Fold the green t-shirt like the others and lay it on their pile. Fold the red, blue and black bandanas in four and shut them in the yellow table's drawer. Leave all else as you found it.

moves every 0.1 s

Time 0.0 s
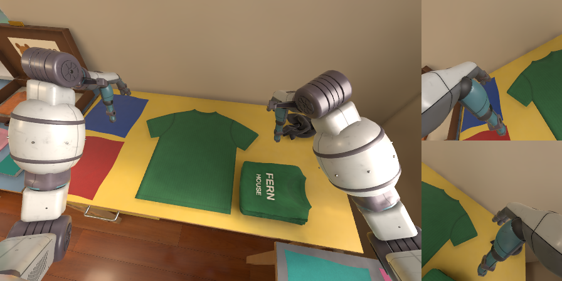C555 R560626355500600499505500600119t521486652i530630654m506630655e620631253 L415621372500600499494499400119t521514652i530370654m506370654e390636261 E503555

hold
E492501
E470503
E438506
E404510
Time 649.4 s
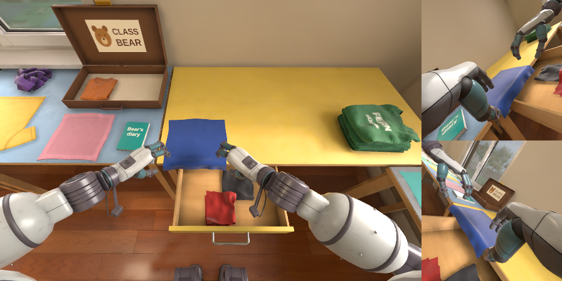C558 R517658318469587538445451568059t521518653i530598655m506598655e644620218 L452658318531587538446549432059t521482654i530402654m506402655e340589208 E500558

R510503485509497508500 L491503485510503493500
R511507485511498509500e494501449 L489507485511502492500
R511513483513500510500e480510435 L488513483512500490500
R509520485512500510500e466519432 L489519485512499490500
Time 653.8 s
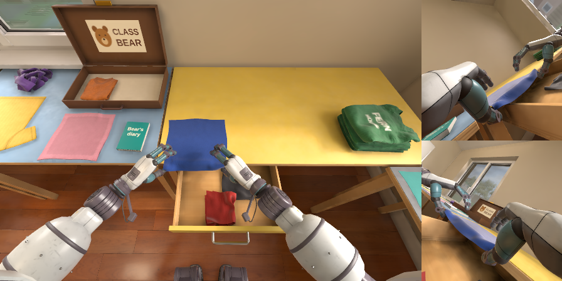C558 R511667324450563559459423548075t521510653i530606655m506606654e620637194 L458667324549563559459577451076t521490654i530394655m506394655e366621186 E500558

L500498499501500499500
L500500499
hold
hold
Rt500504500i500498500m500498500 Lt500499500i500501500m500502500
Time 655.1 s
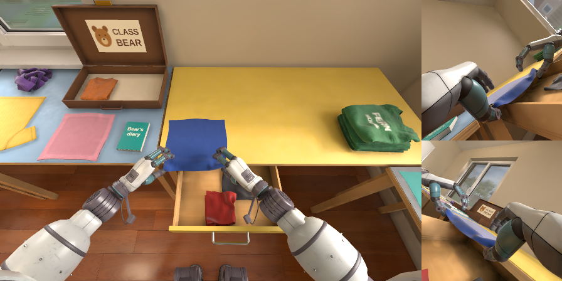C558 R512667322450563559459423548052t521521653i530593655m506594655e621637192 L457667322550563560460578452056t521483654i530405655m506406655e368621183 E500558

R502500498t500504500i500495500m500495500 L499501498t500496500i500505500m500505500
R502501498t500504500i500495500m500495500 L498500498t500496500i500506500m500505500
R502501498t500504500i500495500m500495500 L498501499t500495500i500506500m500505500
R501501498t500504500i500495500m500495500 L499501499t500495500i500506500m500505500
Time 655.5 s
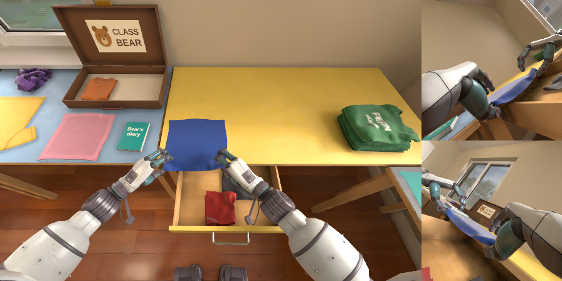C558 R512667322450563559459423548041t521526653i530587655m506587655e621636191 L456667321550563560460578452044t522477654i530413655m506413655e367621183 E500558

R502501499t500504500i500495500m500495500 L499501498t500494500i500506500m500506500
R502501499t500504500i500495500m500495500 L499501498t500494500i500506500m500506500
R502501499t500504500i500495500m500495500 L498501498t500494500i500506500m500506500
R502501498t500505500i500495500m500495500 Lt500494500i500506500m500506500
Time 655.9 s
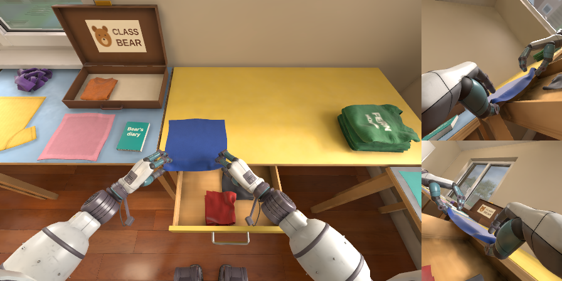C558 R513667321450563559459423548030t521531653i530580655m506581655e621636190 L456667321550563560460578452030t522470654i530420655m506420655e367621182 E500558

Rt500505500i500495500m500495500 L498500498t500494500i500506500m500506500
R502500499t500505500i500494500m500495500 Lt500494500i500506500m500506500
R502500499t500505500i500494500m500495500 L498501498t500493500i500506500m500506500
R502501498t500505500i500494500m500495500 Lt500493500i500506500m500506500
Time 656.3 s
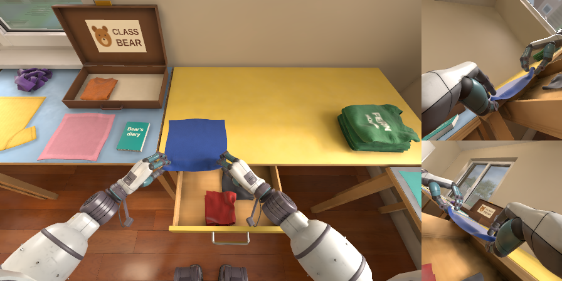C558 R514668321450563559459423548017t522537653i530573655m506575655e622635189 L455668320550563560460578452014t522463654i530428655m506428655e367620181 E500558

R502501498t500505500i500494500m500495500 L499501498t500493499i500506499m500506499
Rt500505500i500494500m500495500 L499500499t499493499i500507499m500506499
R502500499t500505500i500494500m500495500 L498501498t499494500i500506500m500505500
R502501498t500505500i500494500m500494500 Lm500504500
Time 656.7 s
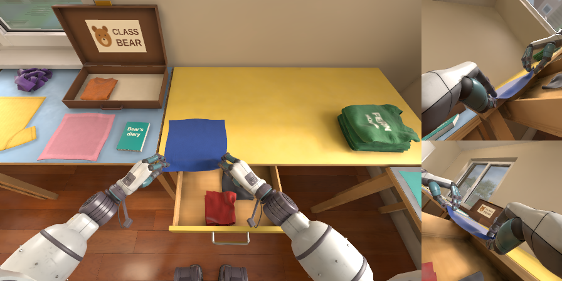C558 R515668320450563559459423548004t522543653i530566655m506568655e622635189 L455668319550563560460578452000t521455653i530435655m506435655e367620181 E500558

R502501498t499505500i500493499m500494500 L498501498t500495500i500505499m500505500
R501501498t499505500m500494500 Lt500494500i500504499
R501500499t500506500m500495500 L499501498t500493499m500503500
R501500499t500507499
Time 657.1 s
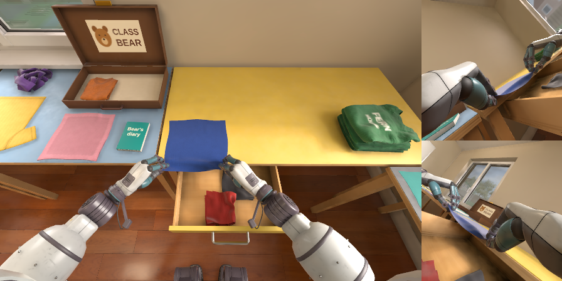C558 R515668319450563559459423548000t521545654i530564655m506562655e622635188 L454668319550563560460578452000t521453654i530435655m506439655e367620180 E500558

Rt501510497i500493497m500497498 Lt502484495i499511496m500504498
Rt503523492i499484494m501492496 Lt503472489i499519492m501508495
Rt504534486i498476490m501489494 Lt505463483i498525488m501511494
Rt505536483i498474488m501488493
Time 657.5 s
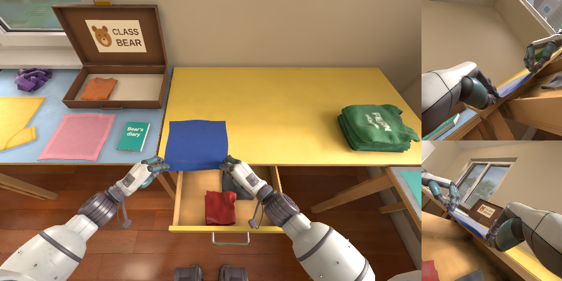C558 R515668319450563559459423548000t520547654i530561654m506560655e622635188 L454668319550563560460578452000t521449653i533437655m506441653e367620180 E500558

Ri498476489 Li494522489
Rt506536484 Li496524489
hold
Rt506534486i499478490m502491495 L499500500
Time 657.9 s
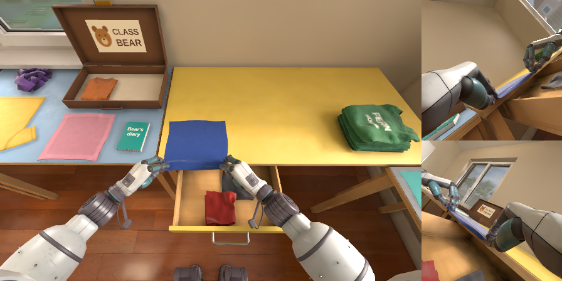C558 R515668319450563559459423548000t519547653i530561654m505559654e622635188 L454668319550563560460578452000t519448653i531437655m506441654e367620180 E500558

Rt506530488i499481492m502492496 L499500500
Rt505528489i499483492m502493496
Rt506529489i499482492m502492496
Rt505530488i498482492
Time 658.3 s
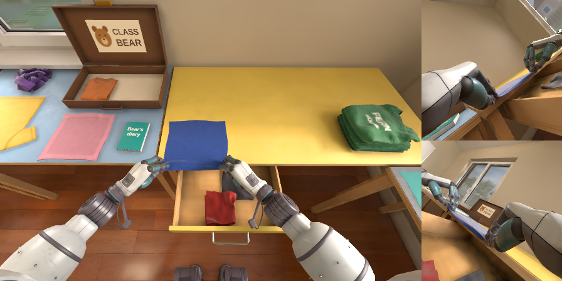C558 R515668319450563559459423548000t520547654i533559654m506560654e622635188 L454668319550563560460578452000t519448653i531436655m506441654e367619180 E500558

Rt505531488m501491495
Rt505531487i496483492 Lt506467485
Rt505532487i496481491
Rt506532486i497480490m500490494
Rt507533486i499478490 Li497526488
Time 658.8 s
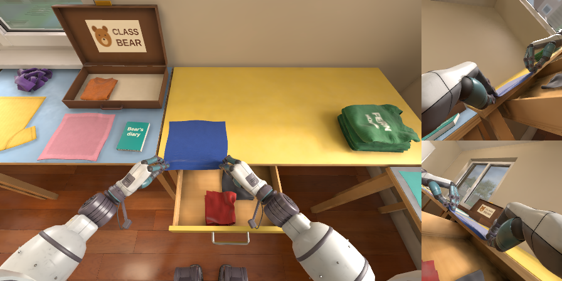C558 R515668319450563559459423548000t519548653i530561655m506560654e622635188 L454668319550563560460578452000t520448653i531436655m506441654e367619180 E500558

hold
Rt507534485i498477489m501489494
R500497501t507535484 L499497501499500501500
R500485505497500497500i498477489 L500485506496500503500
R500472510493500495500 L501472511493500506500
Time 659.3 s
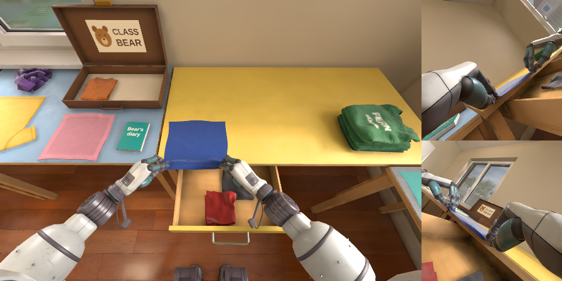C558 R515666320451565558458424549000t519548653i530561654m509561654e624634190 L454666319549565559459576450000t520448653i531436656m506442653e365617182 E500558

R500464516491500493500e550471560 L501465517491500508500
R500467518490500492500e549467570 L502467519490500508500
R501473520489501493500e538470567 L501473520489499507500
R501479519489501494500e524476557 L501478519489499505500
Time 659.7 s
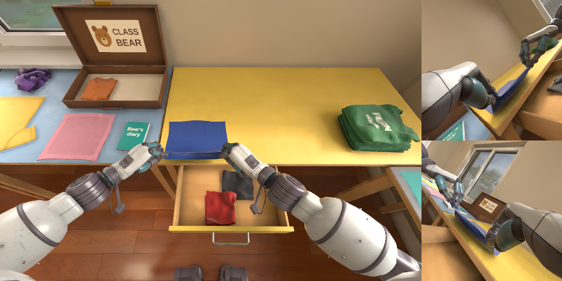C558 R515654326458576549452435559000t519548653i530561654m509561655e641623214 L454655326542576549452565441000t520447653i531436655m506442653e347601200 E500558

R501482518489501495500e515482548 L500481518489499505500e474459554
R500484518490500495500e508487541 L499484518490499505500e481464548
R500487518491500496500e503491536 L499487518491499504500e486469542
R500487518491500496500e500494532 L499487518492500504500e491474538
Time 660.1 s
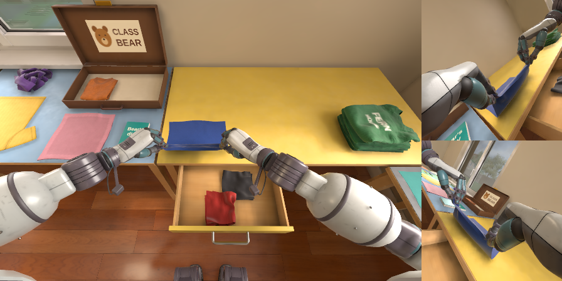C558 R515649333464585539448447567000t520549653i531561654m509561655e644619231 L454649333536585539449553432000t520447653i531436655m506442653e339588220 E500558

R501488518491501496500e499494533 L499488518491500504500e494478535
R500489519491501495500e498492536 L499489519491499505500e497484533
R500491520490500495500e498490539 L499491520490499505500e500490530
R501491523489501495500e496490539 L499492521490498505500
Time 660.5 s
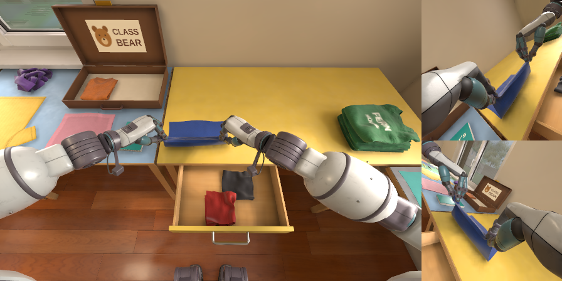C558 R515645340469591528446459574000t520549653i531561655m510561655e643616244 L454645340531591529447541426000t520447653i531436656m506442653e338582233 E500558

R501494525488503496500e492493538 L499495523488497504500
R501496526487506497500e488497535 L500497525487494503500
R501500525486509499500 L499499525486492501500
R501502523486511500500 L499501524486489499500
